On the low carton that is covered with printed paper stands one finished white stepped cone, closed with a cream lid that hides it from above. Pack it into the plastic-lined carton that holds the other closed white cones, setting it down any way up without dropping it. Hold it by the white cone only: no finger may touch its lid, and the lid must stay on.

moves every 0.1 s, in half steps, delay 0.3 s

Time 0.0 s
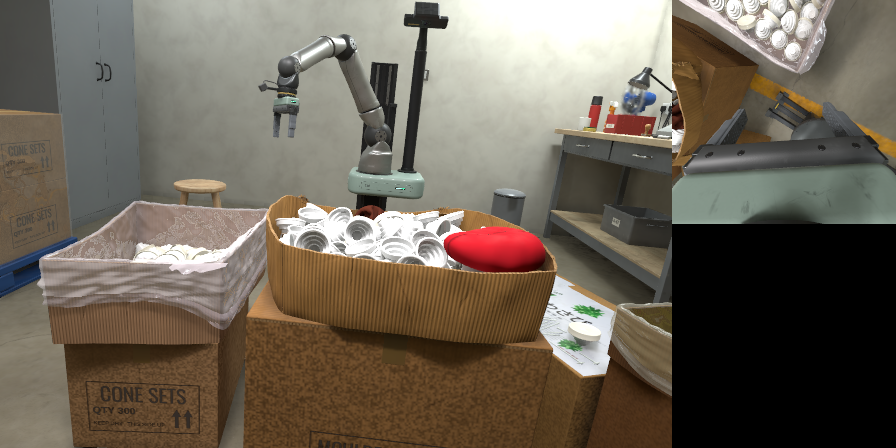C515 R457529639497599487447509584110e505443719

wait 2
R502502498
R504504494502500500500
R509506491504498502500
R511508489
R515510485504498502500
R517514483506498504500
R521516477506496504500
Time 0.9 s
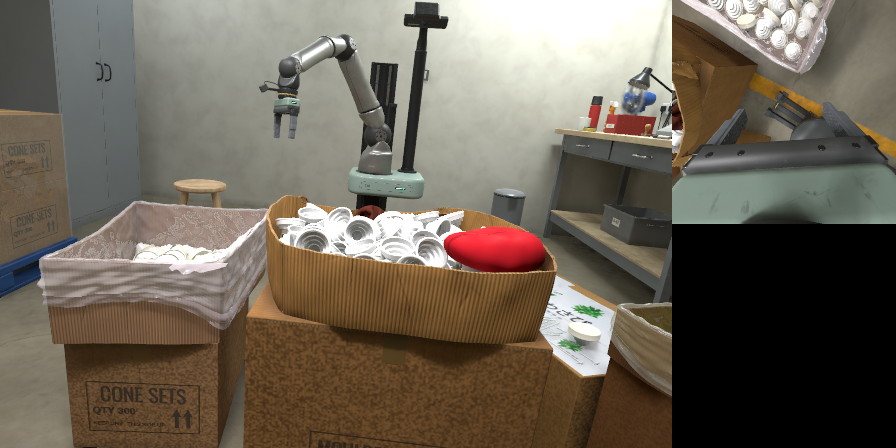C515 R458530638496599489447507584110e505443718

R524516475506496504500
R526518472508496506500
R532520470507496508500
R534522468507494508500e512504461
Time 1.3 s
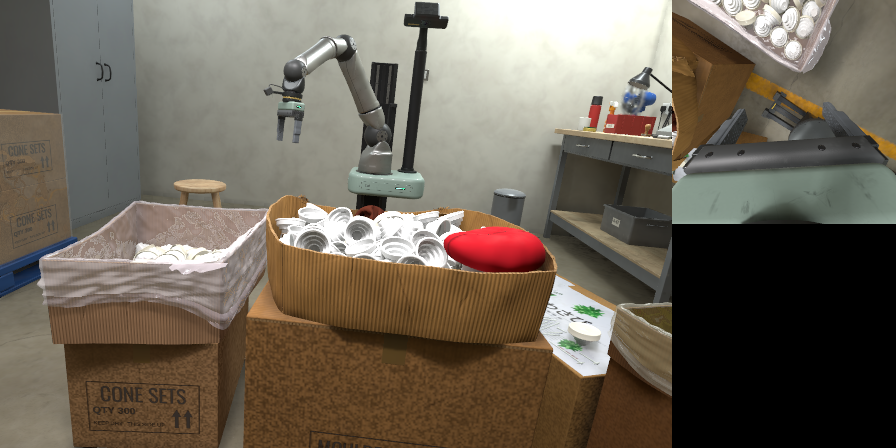C515 R462533634494600492445503583110e505444714

R538522464509494511500
R542522461509494513500
R544522461507492512500
R549524459505492514500
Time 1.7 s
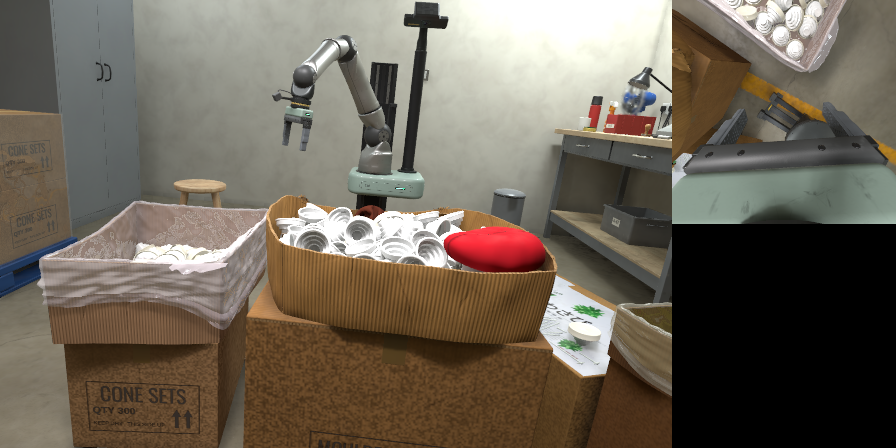C515 R469537627489599498442495581110e506445707

R553524455505492516500e529510452
R559524453505490516500e535510448
R563524454503488518500
R567524454503488520500
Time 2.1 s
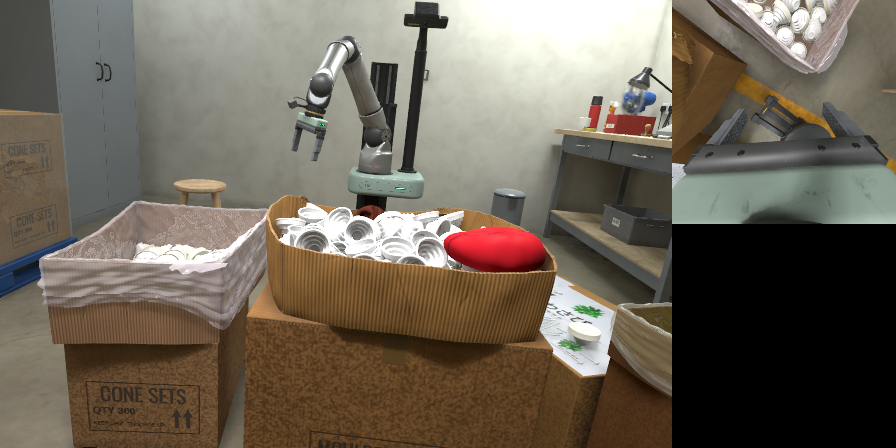C515 R478542619479598503439484577110e509447697

R573522452501488520500
R577520451499486522500e553512453
R583518453495484522500e563510456
R589518453493482522500e565512458
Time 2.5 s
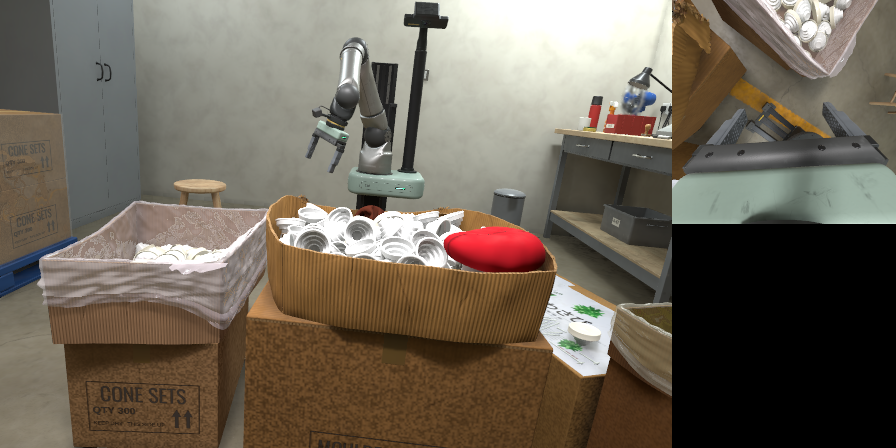C515 R492548608465594503435473572110e517450686

R591516455493482522500e565514460
R599514454489482521500e570514464
R605512454485480519500e574514470
R611512457483478517500e578516475
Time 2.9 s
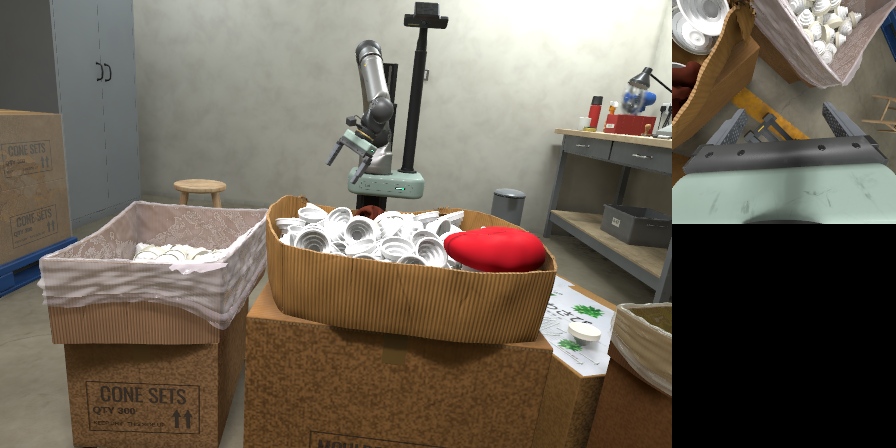C515 R510552598450587496433464565110e529452676

R619510455479476515500e581516479
R629510454477474513500e583516485
R637510456475472509500e585518491
R647510463474468502500e584516499
